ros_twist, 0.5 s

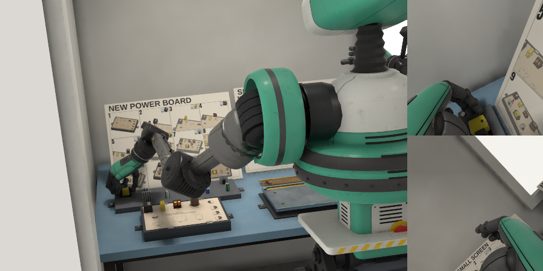R 528 -167 1207, 56 82 -5, 82 -56 11, 96, tips 15 -12 123, 21 106 124, 4 106 125, -13 107 122, -28 104 102. L 613 519 838, 27 1 -96, 1 -100 0, 31, tips 15 -21 125, 24 -68 125, 6 -68 125, -10 -40 66, -21 -39 60. Base. Camera -989 482 1505, 94 -13 -31, -16 -99 -6

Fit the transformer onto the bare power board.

right_twist: {linear: {x: 0.000, y: 0.000, z: 0.000}, angular: {x: 0.00, y: 0.00, z: 0.00}}
right_gripper: {position: 0.096}
right_thumb: {thumb_x: 0.000, thumb_y: 0.000, thumb_z: 0.000}
right_index: {index_x: 0.000, index_y: 0.000, index_z: 0.000}
right_middle: {middle_x: 0.000, middle_y: 0.000, middle_z: 0.000}
right_ring: {ring_x: 0.000, ring_y: 0.000, ring_z: 0.000}
right_little: {little_x: 0.000, little_y: 0.000, little_z: 0.000}
left_twist: {linear: {x: -0.010, y: -0.006, z: 0.053}, angular: {x: 0.00, y: 0.00, z: -0.13}}
left_gripper: {position: 0.015}
left_thumb: {thumb_x: 0.001, thumb_y: -0.010, thumb_z: -0.004}
left_index: {index_x: -0.001, index_y: 0.009, index_z: -0.001}
left_middle: {middle_x: 0.001, middle_y: 0.007, middle_z: -0.003}
left_ring: {ring_x: 0.000, ring_y: 0.000, ring_z: -0.008}
left_little: {little_x: 0.001, little_y: -0.001, little_z: -0.009}
cmd_vel: {linear: {x: 0.000, y: 0.000}, angular: {z: 0.000}}
